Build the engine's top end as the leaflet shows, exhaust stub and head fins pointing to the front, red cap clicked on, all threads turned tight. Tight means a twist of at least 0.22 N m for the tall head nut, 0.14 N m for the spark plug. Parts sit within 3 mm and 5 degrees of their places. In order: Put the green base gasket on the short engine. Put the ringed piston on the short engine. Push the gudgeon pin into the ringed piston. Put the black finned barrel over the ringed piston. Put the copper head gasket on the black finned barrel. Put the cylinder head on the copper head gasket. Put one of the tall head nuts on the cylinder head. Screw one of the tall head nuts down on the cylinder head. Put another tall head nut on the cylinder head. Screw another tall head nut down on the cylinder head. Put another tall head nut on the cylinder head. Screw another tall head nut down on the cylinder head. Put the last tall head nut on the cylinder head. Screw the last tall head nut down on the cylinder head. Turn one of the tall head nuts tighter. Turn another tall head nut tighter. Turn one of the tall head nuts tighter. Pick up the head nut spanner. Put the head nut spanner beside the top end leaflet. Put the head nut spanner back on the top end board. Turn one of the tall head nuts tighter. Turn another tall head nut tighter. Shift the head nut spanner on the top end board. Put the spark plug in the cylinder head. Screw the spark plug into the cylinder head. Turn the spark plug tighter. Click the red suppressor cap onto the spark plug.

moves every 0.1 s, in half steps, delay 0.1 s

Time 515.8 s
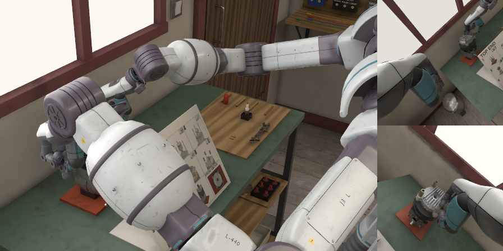C532 R444697578494600501403494522000t521542633i527570636m509556578e560669644 L437661463500600500567500426000t529445600i526439654m508445593e537657387

hold
R501500499
R501500499501502501500
Rt509519490
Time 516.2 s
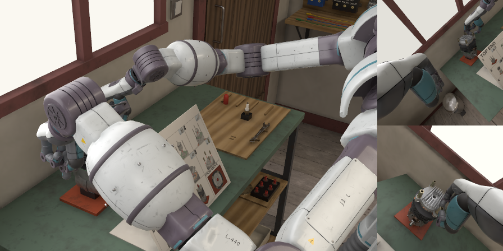C532 R444697578494600501404494529000t521542633i527570636m509556578e559670643 L437661463500600500567500426000t529445600i526439654m508445593e537657387

R500500500500502500500
hold
R501500499500508500500
R501500499500516500500
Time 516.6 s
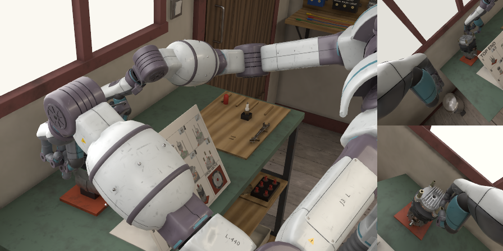C532 R444697578494600501405494529000t521542633i527570636m509556578e559670643 L437661463500600500567500426000t529445600i526439654m508445593e537657387

hold
hold
hold
R499500499500500500500
hold
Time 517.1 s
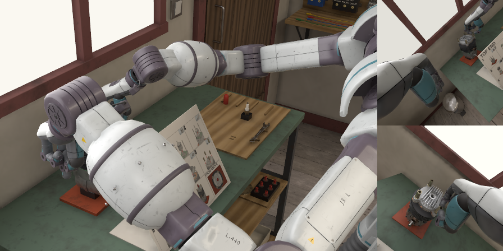C532 R444697579494600501407494536000t524542633i527570635m509556578e558670641 L437661463500600500567500426000t529445600i526439654m508445593e537657387

hold
R498500496
Rt504512495i502490495
Rt500502499i500498499
Rt500499500i500501500
hold
Rt501499500i500501500
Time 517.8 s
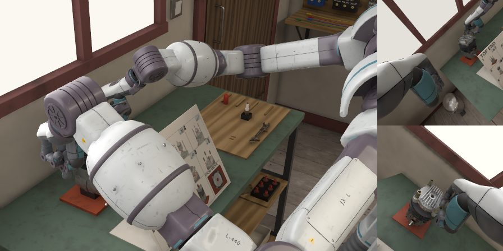C532 R444697579494600501407494536001t523542634i527571636m509556578e558670642 L437661463500600500567500426000t529445600i526439654m508445593e537657387

Rt501499500
Rt501496500i499504500
Rt501493500i499508499m500499506
Ri499509499m500498509
Rt500498500i500504500m500499511
